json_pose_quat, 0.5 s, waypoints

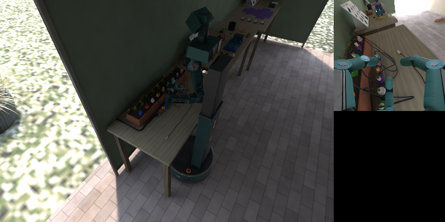R 238 -119 1013, -12 -88 -46, -68 41 -61, 56, tips 0 -37 142, 31 18 142, -31 18 142. Base. Camera -397 1081 2154, 37 -57 -73, -85 -53 -1
{"arm": {"position": [0.238, -0.119, 1.013], "rotation": [0.239, 0.288, -0.804, 0.462], "gripper": 0.056, "thumb": [0.000, -0.037, 0.142], "index": [0.031, 0.018, 0.142], "middle": [-0.031, 0.018, 0.142]}, "base": [0.000, 0.000, 0.000]}

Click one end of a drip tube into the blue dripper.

{"arm": {"position": [0.220, -0.170, 0.996], "rotation": [0.181, 0.057, -0.908, 0.373], "index": [0.031, 0.018, 0.141], "middle": [-0.031, 0.019, 0.142]}, "base": [0.000, 0.000, 0.001]}
